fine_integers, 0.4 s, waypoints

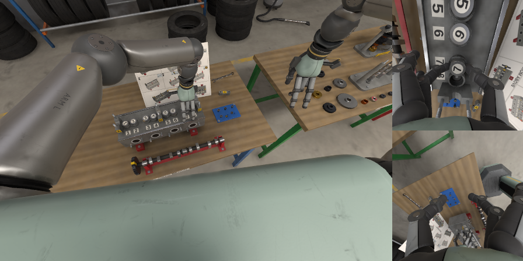R 492 -443 314, -1 0 -100, -99 17 1, 42, tips 0 -31 145, 23 103 129, 0 29 147, -23 102 129. L 568 -10 147, -6 13 -99, 99 17 -3, 28, tips 0 24 145, 23 -78 145, 0 -22 146, -23 -78 145. Base. Camera 117 -11 784, 44 -6 -90, -13 -99 0
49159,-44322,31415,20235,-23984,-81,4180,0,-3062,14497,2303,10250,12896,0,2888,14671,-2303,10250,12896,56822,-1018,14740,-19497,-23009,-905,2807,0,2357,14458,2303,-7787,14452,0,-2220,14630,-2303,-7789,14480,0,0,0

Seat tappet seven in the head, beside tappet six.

49171,-44302,31424,20240,-23988,-87,4215,0,-3146,14489,2303,10226,12899,0,2922,14666,-2303,10226,12899,56840,-1002,14706,-19499,-23020,-917,3246,0,2707,14460,2303,-7942,14398,0,-2530,14589,-2303,-7889,14480,-2,-15,-3
